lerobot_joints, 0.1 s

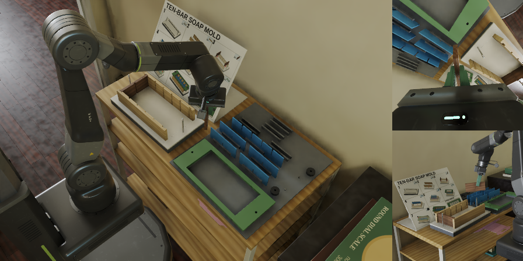R joints 12 17 94 14 61 -61, 472 -102 890, 19 18 -96, -68 73 1, 9. Torso joints 291. Base. Camera -101 -710 1824, 41 47 -78, 75 -66 0
{"j1.pos": 11.9, "j2.pos": 17.0, "j3.pos": 94.0, "j4.pos": 14.5, "j5.pos": 61.1, "j6.pos": -60.8, "grip.pos": 8, "t1.pos": 290.9, "forward.pos": 0.0, "left.pos": 0.0, "turn_left.pos": 0.0}

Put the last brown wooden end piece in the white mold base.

{"j1.pos": 9.0, "j2.pos": 11.8, "j3.pos": 99.4, "j4.pos": 12.0, "j5.pos": 58.7, "j6.pos": -48.0, "grip.pos": 0, "t1.pos": 290.9, "forward.pos": 0.0, "left.pos": 0.0, "turn_left.pos": 0.0}
